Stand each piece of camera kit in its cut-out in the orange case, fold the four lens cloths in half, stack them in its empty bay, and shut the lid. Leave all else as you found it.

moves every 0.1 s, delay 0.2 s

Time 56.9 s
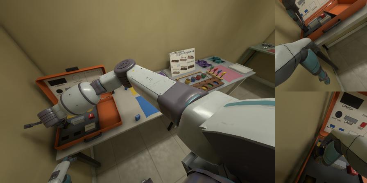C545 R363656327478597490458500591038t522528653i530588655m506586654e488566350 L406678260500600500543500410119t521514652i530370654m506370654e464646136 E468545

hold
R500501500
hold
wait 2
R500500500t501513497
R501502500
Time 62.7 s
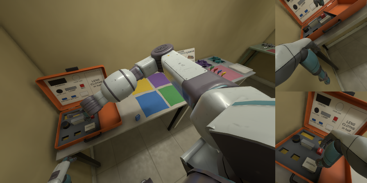C545 R420644335479597488448499585056t521520653i530596655m506597655e540553369 L406678260500600500543500410119t521514652i530370654m506370654e463646136 E468545

R552500508500496500500e557493499
R552499508500497500500e559492496
R553500507499497499500e560493493
R553499507499497499500e561492490
R553500507499497499500e561492486
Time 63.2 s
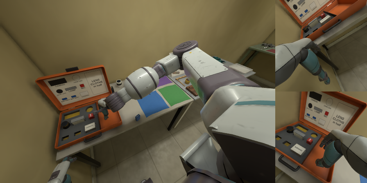C545 R444644339480597487443499582056t521520653i530596655m506597655e570550368 L406678260500600500543500410119t521514652i530370654m506370654e463646136 E468545

R552500507500497500500e562492483
R552499507500496500500e566498476
R553501507499495499500e568503470
R553500508499495500500e567502465
R552505508500496500500e563504463
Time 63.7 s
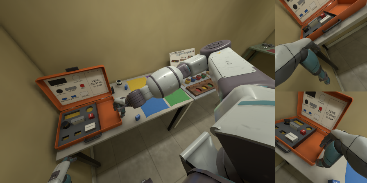C545 R471643342481597485438500578056t521520653i530596655m506597655e603548358 L406678260500600500543500410119t521514652i530370654m506370654e464646136 E468545

R551511506500497500500e556505462
R544516505500498499500
R536519505500498500500
R526519503499498500500
R518514502
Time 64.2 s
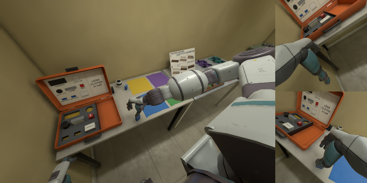C545 R495649345482597484434500575056t521520653i530596655m506597655e628549341 L406678260500600500543500410119t521514652i530370654m506370654e463645136 E468545

R510508501500499499500
R506504501e505505494
Re503504496
R501501500
hold
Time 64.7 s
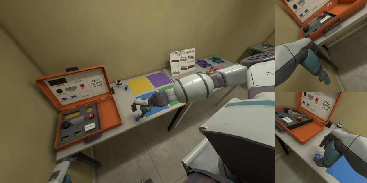C545 R500653346483597484432500574056t521520653i530596655m506597655e633551336 L406678260500600500543500410119t521514652i530370654m506370654e463646136 E468545

hold
hold
R500503500t500504501i500496500m500496500
R500507500t500505501i500494500m500495500
R499511500t500505500m500495500
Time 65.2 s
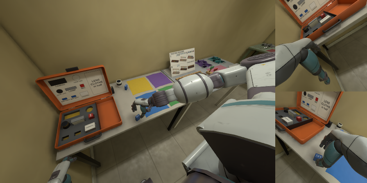C545 R500654346483597484432500574055t521520653i530596655m506596655e632551337 L406678260500600500543500410119t521514652i530370654m506370654e463646136 E468545

R499514500t500505500i500495500m500495500
R499517500t500502500i500498500m500499500
R499519500t500506499i500495499m500498499
R499517500500499501500t500501500i500499500m500499500
R499515500t500503500i500497500m500498500
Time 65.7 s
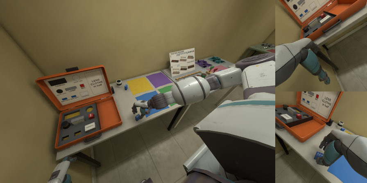C545 R500661346483597484432500574042t522527653i530589655m506590654e629554339 L406678260500600500543500410119t521514652i530370654m506370654e463646136 E468545

R500512500500500500500t500507499i500495499m500497500
R500509499t500499500i500501500m500499500e500509499
Rt500498500
R500502500
R500500501m500501500
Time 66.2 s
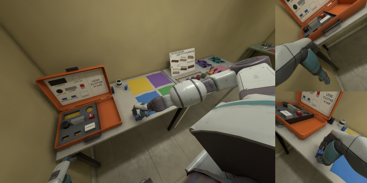C545 R500667346482597483432500573037t522529653i530587654m506587654e629558339 L406678260500600500543500410119t521514652i530370654m506370654e464645136 E468545

hold
hold
hold
Rt500503500i500497500m500497500
Rt500505500i500495500m500495500
Ri500495500
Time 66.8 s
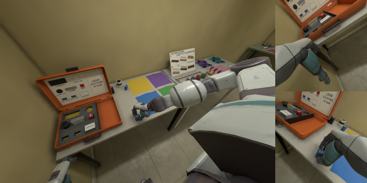C545 R500667346482597483432500573039t522529653i530588655m506588654e628558339 L406678260500600500543500410119t521514652i530370654m506370654e463646136 E468545

Rt500504500i500495500m500495500
Rt500503500i500495500m500495500
Rt500503500i500495500m500495500
Rt499503500i500495500m500495500
Rt499504500i500495500m500495500
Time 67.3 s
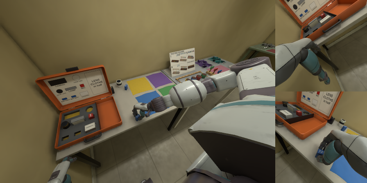C545 R500667346482597483432500573024t522535653i530579655m506580654e629558339 L406678260500600500543500410119t521514652i530370654m506370654e464646136 E468545

Rt500504500i500495500m500495500
Rt501500500i500499500m501500500
Rt501505498i500497498m500499499
Rt501511497i500494498m500498499
Rt501515496i500491497m500496498
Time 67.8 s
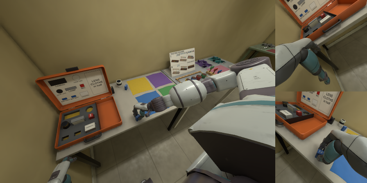C545 R500667346482597483432500573020t522536653i530576655m506577655e629558339 L406678260500600500543500410119t521514652i530370654m506370654e464646136 E468545

hold
Rm500495498
Ri499491497
hold
hold
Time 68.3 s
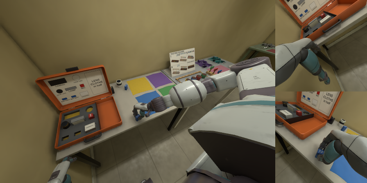C545 R500667346482597483432500573017t522538653i530575654m506576654e628558339 L406678260500600500543500410119t521514652i530370654m506370654e464646136 E468545

R500491500
R500481500
R500469500500501500500
R498462499500502500500
R489457496500502500500
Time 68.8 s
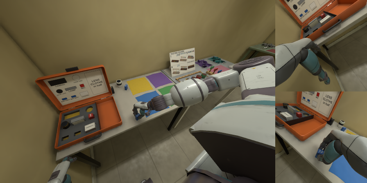C545 R500658346482597484433500574017t522538653i529575654m505576654e631555337 L406678260500600500543500410119t521514652i530370654m506370654e464646136 E468545

R479458493500502500500
R465471489500503500500
R455485487500504500500e459510533
R448496484500504500500e446515539
R447498485500504500500
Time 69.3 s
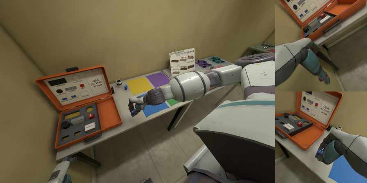C545 R487644342481597485436500577017t522538653i529575654m505576654e624554344 L406678260500600500543500410119t521514652i530370654m506370654e463646136 E468545

R448499484500504500500
R449500483500504500500
R449500483500504500500e436518525
R449500484500503500500e435516522
R448499484501503500500e435516518
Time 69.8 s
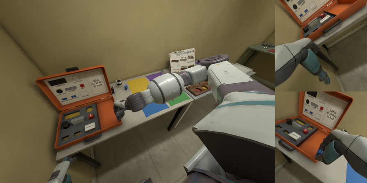C545 R461643334480597485442501581017t522538653i529575654m505576654e593564360 L406678260500600500543500410119t521514652i530370654m506370654e463646136 E468545

R448500484501503500500e435517513
R448499484501504501500t500513497e436515508
R449500484500504500500e437514505
R450500483500504500500e437513502
R449500484500503500500
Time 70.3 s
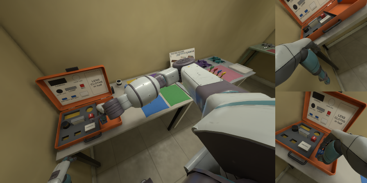C545 R432643325480597487447501585017t521538653i529575654m505576654e560572366 L406678260500600500543500410119t521514652i530370654m506370654e463646136 E468545

R449499484501503501500
R449500484500504501500
R449500483500504500500
R449500483500503500500
R449499484501503500500
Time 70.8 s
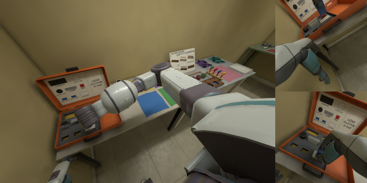C545 R409643317479597488452501588017t521538653i529575654m505576654e530577363 L406678260500600500543500410119t521514652i530370654m506370654e463646136 E468545

R449501484501504501500
R449502484501504501500
R451506484500504501500
R459513487
R468521489
